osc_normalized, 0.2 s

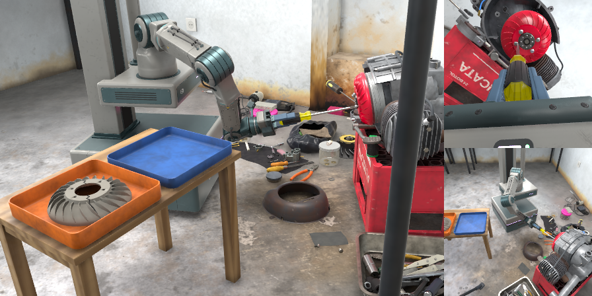R 561 -17 335, 97 11 19, -8 -63 77, 31. Base. Camera 747 -1588 952, -25 87 -42, 97 25 -6

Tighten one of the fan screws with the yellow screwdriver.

[-0.012, -0.004, -0.001, 0.000, 0.000, 0.000, 0.62, 0.000, 0.000, 0.000]
